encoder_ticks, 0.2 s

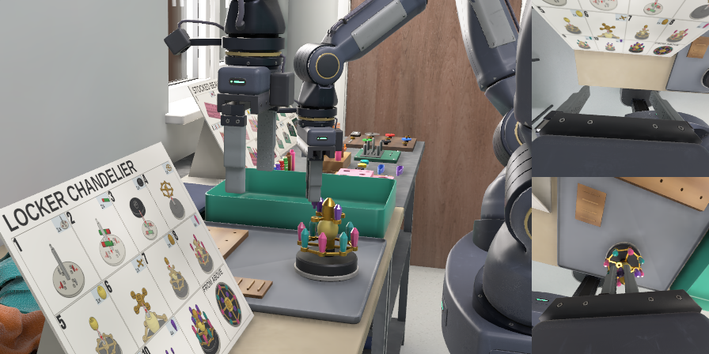R joints -5 25 12 110 -30 54 13, 413 -148 152, 0 0 -100, 38 -92 0, 12. L joints -1 6 0 99 -21 76 7, 399 280 281, 0 0 -100, 0 -100 0, 110. Torso joints 513. Base. Camera 167 1071 461, 26 -94 -22, -96 -27 2
1996,2334,2180,3304,1704,2667,2192,12,2033,2121,2050,3174,1813,2913,2125,110,513,0,0,2048

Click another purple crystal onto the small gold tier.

1993,2342,2178,3314,1701,2653,2201,0,2033,2121,2050,3175,1813,2913,2125,110,513,0,0,2048
